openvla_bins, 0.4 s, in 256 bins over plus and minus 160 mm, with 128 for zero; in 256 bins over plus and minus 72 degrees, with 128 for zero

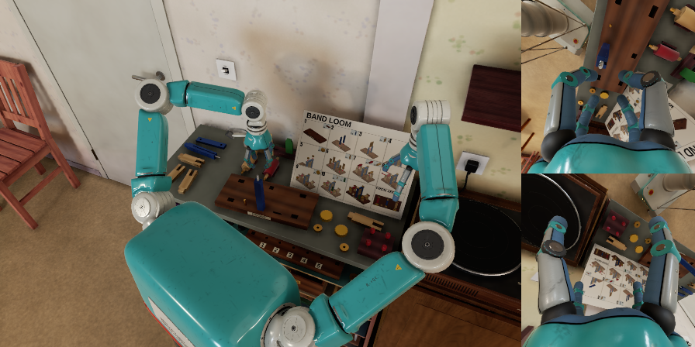R 389 19 1001, 8 69 72, -72 -46 52, 126, tips 0 -73 123, 72 0 123, 0 72 123, -72 0 123. L -2 -42 1251, 7 72 69, -63 -51 59, 44, tips 0 28 123, 28 0 123, 0 -29 123, -29 0 123. Base. Camera 1125, -8 -69 -72

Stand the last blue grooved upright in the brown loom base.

128 127 129 128 128 128 255 128 128 128 128 128 128 128 128 128 128 128 128 124 118 155 129 135 135 150 128 141 128 141 128 128 128 115 128 116 128 128 130 128 128
